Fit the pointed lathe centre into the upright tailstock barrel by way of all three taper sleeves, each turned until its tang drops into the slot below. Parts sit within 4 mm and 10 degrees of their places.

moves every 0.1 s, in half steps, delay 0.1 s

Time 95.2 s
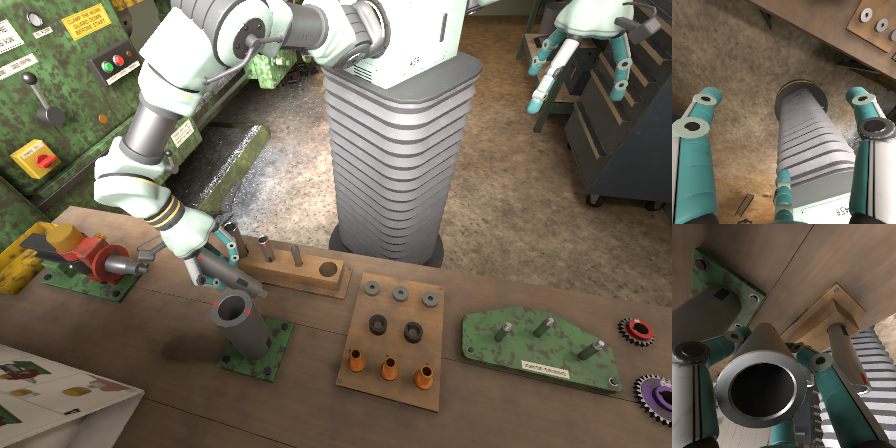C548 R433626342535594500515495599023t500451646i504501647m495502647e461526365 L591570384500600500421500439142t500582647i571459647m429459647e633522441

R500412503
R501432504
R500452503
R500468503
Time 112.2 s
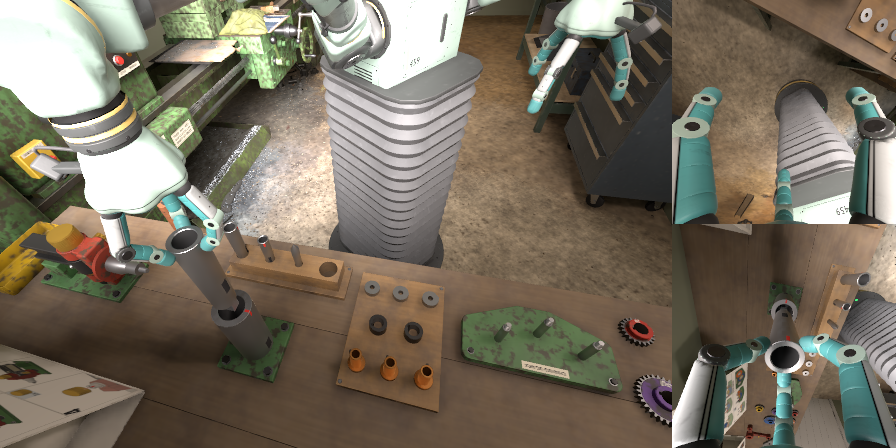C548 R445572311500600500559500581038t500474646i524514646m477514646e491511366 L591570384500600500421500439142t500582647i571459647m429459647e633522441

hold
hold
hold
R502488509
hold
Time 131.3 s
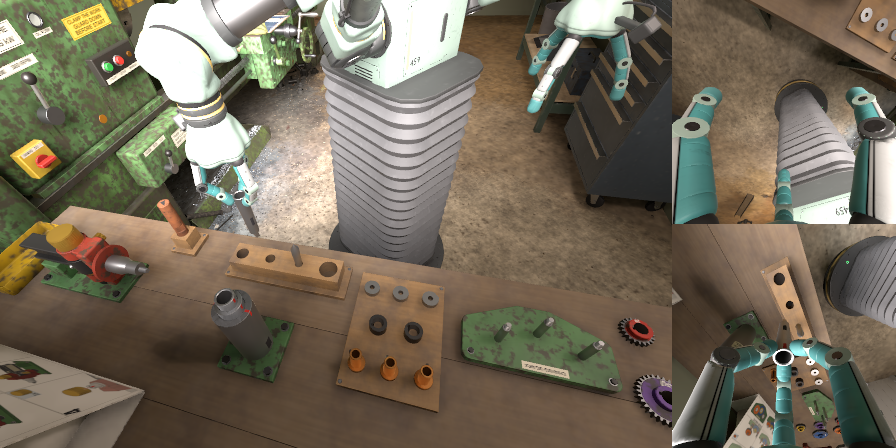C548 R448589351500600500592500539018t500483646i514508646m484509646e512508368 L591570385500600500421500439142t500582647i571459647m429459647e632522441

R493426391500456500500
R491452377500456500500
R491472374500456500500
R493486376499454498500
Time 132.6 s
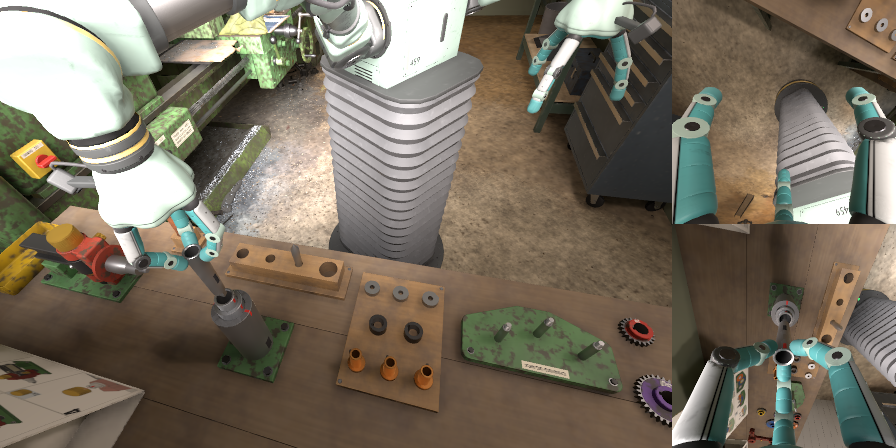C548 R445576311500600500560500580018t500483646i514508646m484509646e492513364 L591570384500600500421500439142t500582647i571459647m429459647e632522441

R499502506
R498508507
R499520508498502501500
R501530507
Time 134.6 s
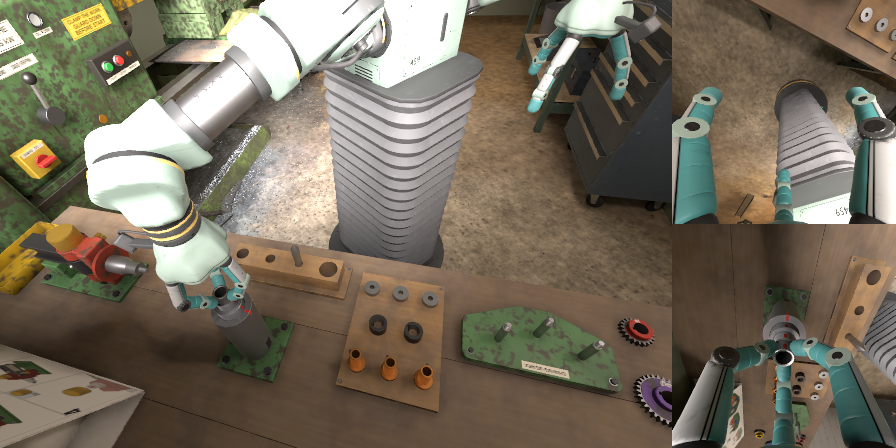C548 R445604311499600499561501579018t500483646i514508646m484509646e495525358 L591570385500600500421500439142t500582647i571459647m429459647e632522441

R501502502t500504498i494497497m506496497
R503500503t500499500i501500500m499500500
R501498504t500498500i502501500m498501500
R501490504t500497500i502501500m497501500
R501478504t500496500i503502500m496502500
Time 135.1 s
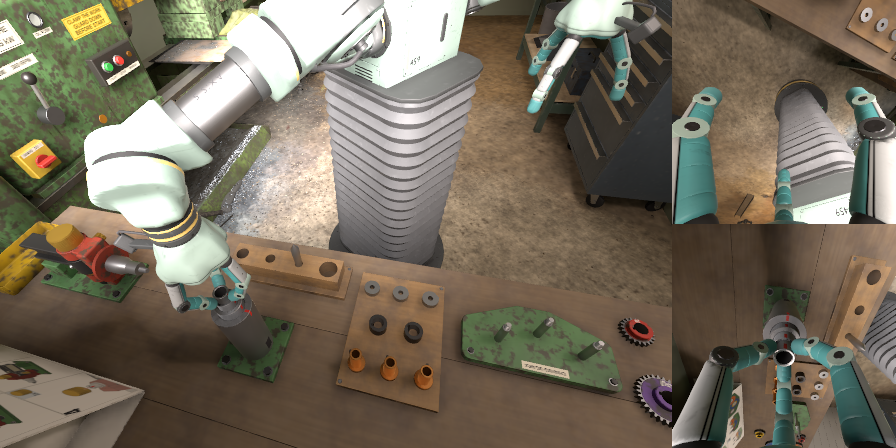C548 R445604311499600500561501579023t500481646i517509647m483510646e495525358 L591570384500600500421500439142t500582647i571459647m429459647e632522441

R503456510t500492500i507504500m494503500
R510442521t500494500i507504499
R523458549i504503500
R537486576
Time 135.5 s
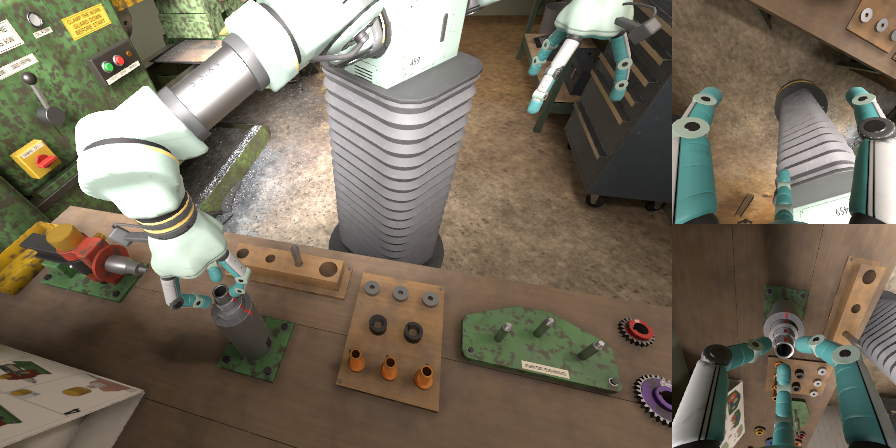C548 R445599312499600500561501579035t500474646i522512646m478512646e496522359 L591570384500600500421500439142t500582647i571459647m429459647e632522441

R550520597
R552538603502500499500
R553548604
R550552604e548480520
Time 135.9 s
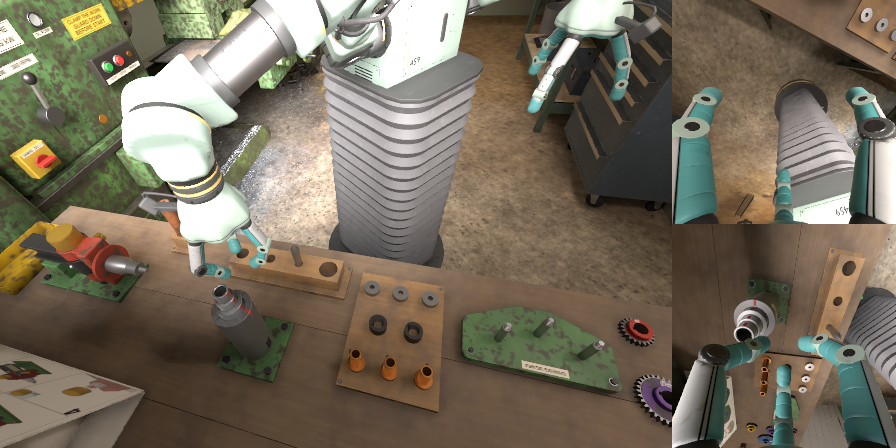C548 R452600325500600499562501579038t500474646i523514646m477513646e506515363 L591570385500600500421500439142t500582647i571459647m429459647e632522441

R549556602e543486517
R548560598
R544568591
R540576579
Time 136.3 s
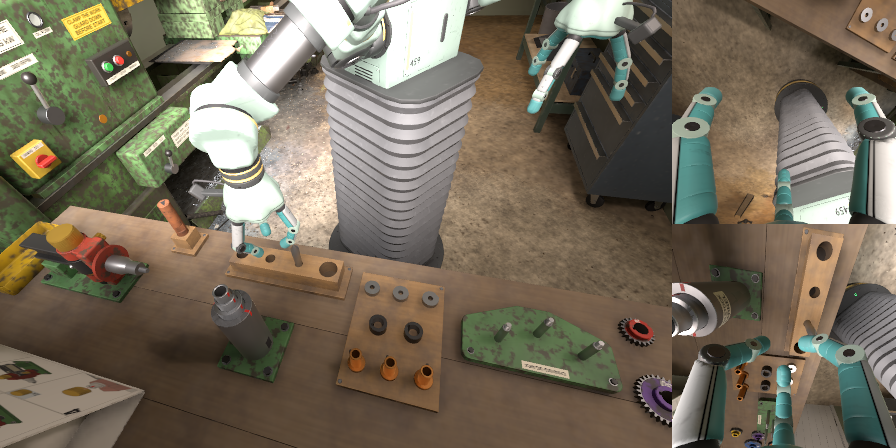C548 R461611343500600499561500579038t500474646i523514646m477513646e514511367 L591570385500600500421500439142t500582647i571459647m429459647e632522441

R529574559
R516566538
R507544520
R503526510
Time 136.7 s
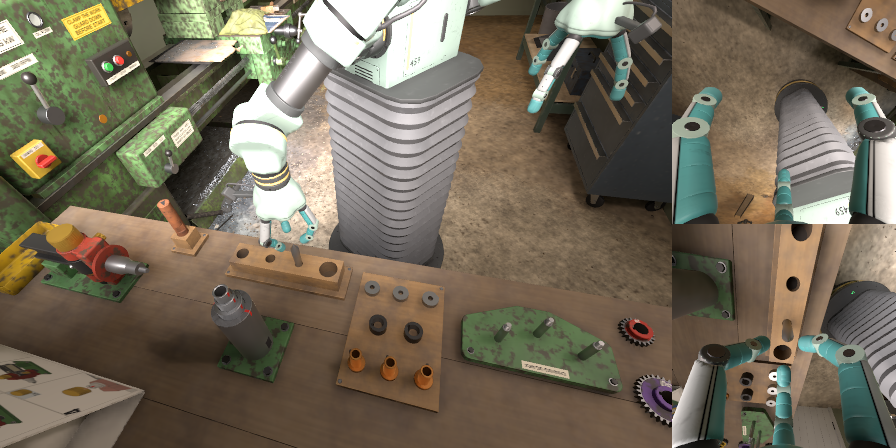C548 R465623352500600500561500579038t500474646i523514646m477513646e514515364 L591570384500600500421500439142t500582647i571459647m429459647e632522441

hold
hold
hold
hold
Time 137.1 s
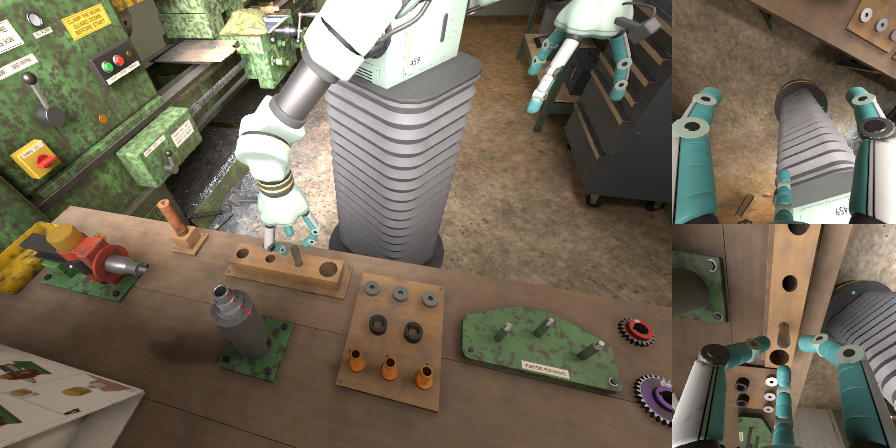C548 R466625352500600500562500579038t500474646i523514646m477513646e513516364 L591570384500600500421500439142t500582647i571459647m429459647e632522441

hold
R498508504t500503500i497498500m503498500
R497518505t500502499i497498499m503498499
R497526505t500508497i490494496m510494496
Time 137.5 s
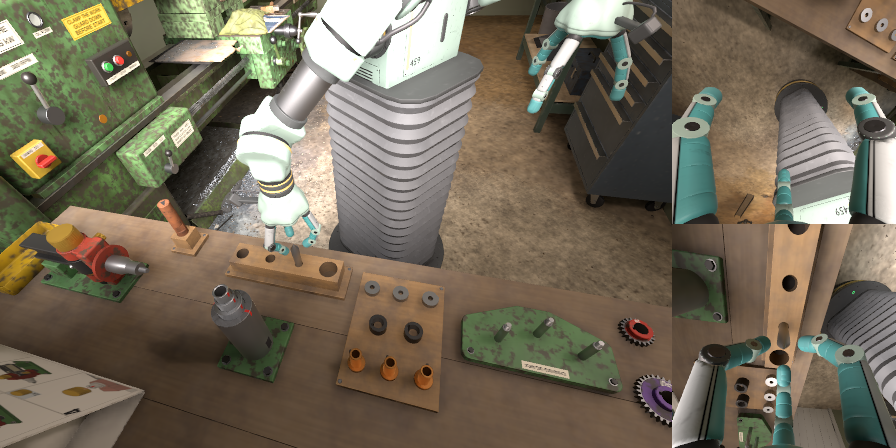C548 R466626353500600500562500579035t500475646i522513647m478513646e513516363 L591570384500600500421500439142t500582647i571459647m429459647e632522441

R498528504t500501500i498499500m502499500
R500528503t500506498i492495497m508496497
R500526503t500498502i503501502m497502502
Rt500502500i496497499m504498499
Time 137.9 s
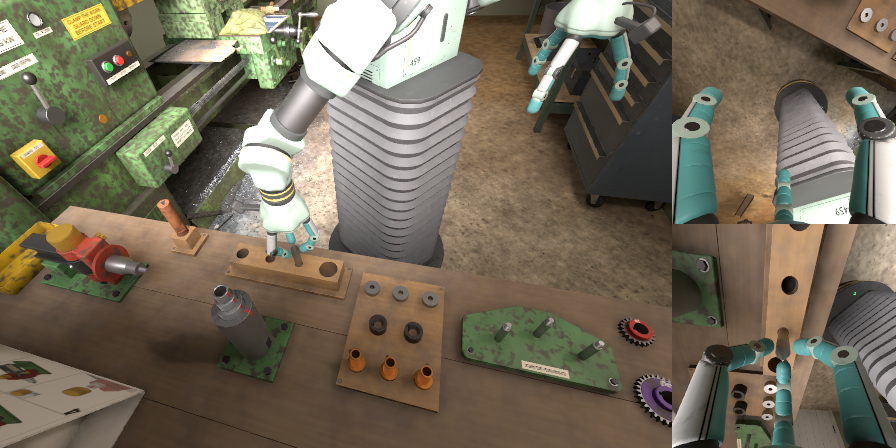C548 R465632353500600500561500579021t500480645i516509644m485509644e511521361 L591570384500600500421500439142t500582647i571459647m429459647e632522441

R500508503t500497502i504502502m496502502
R500500503m497502502
hold
hold
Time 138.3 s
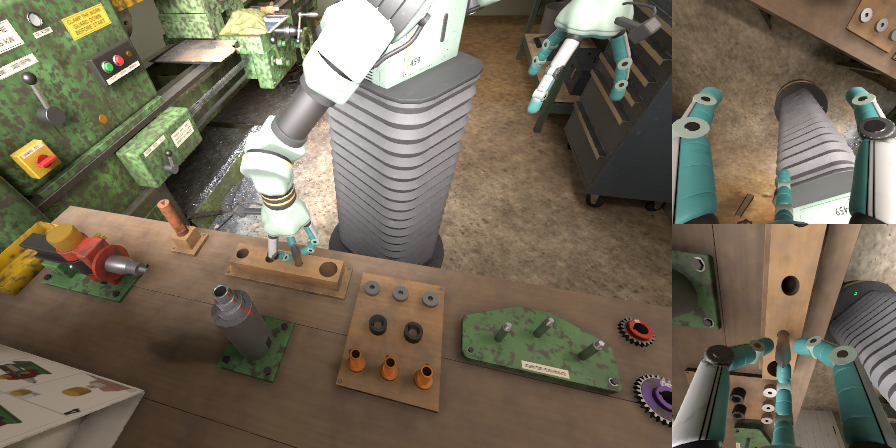C548 R465633353500600500561500579029t500477646i519511646m481511647e511522360 L591570384500600500421500439142t500582647i571459647m429459647e632522441

Rt500504500i497499500m503498500
Rt500505500m505497500
Ri496498500
Rt500505500i497498500m505497500
Rt500505500i497498500m505497500
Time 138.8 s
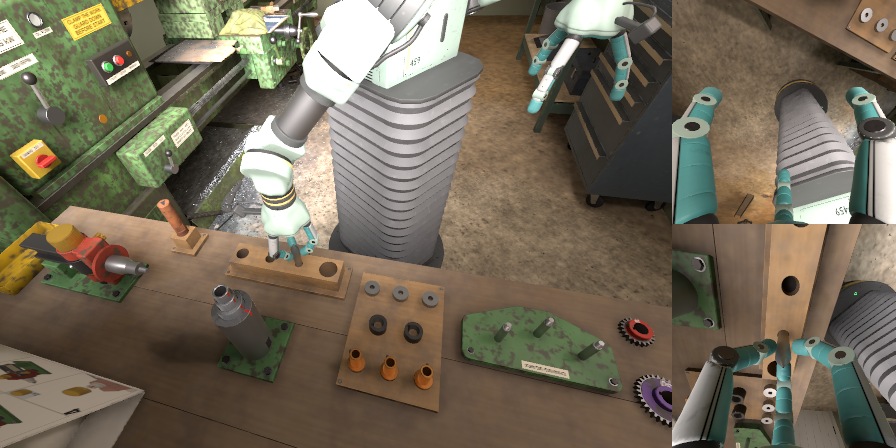C548 R465633353500600500562500579020t500482646i516509646m485509647e511522360 L591570384500600500421500439142t500582647i571459647m429459647e632522441

Ri497498500m505497500
Rt500499500i496498501m500500499
Rt500504498i496498498m505497497
Rt500511495i489493493m513492492
Rt500517492i483490489m520488488
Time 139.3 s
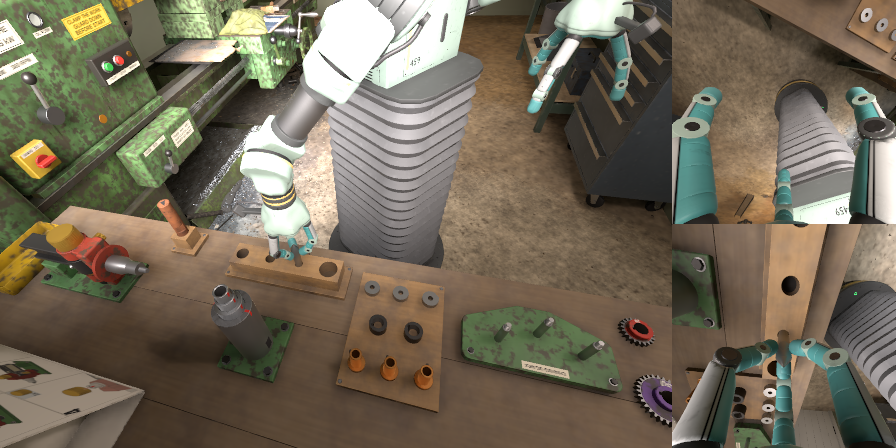C548 R465633353500600500562500579014t500485647i513508646m487507647e511522360 L591570384500600500421500439142t500582647i571459647m429459647e632522441

R501494504t500513494i487492492m516490491
R501478504
R501458504i487492492
R500430503
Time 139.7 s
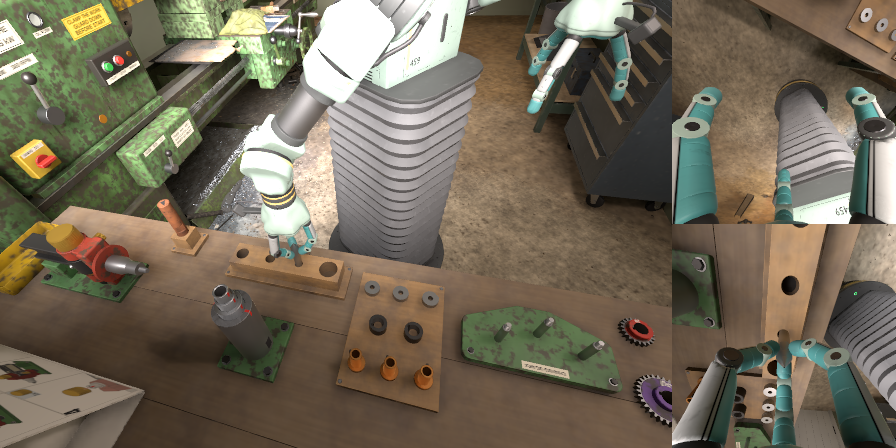C548 R465632353500600500561500579013t500486646i513508646m488507647e511521360 L591570384500600500421500439142t500582647i571459647m429459647e632522441

R500406503
R500382500t500513493i485491490m517489489
R497364497t500515492i483490489m519488488
R494356490t500517491i481489487m521487486
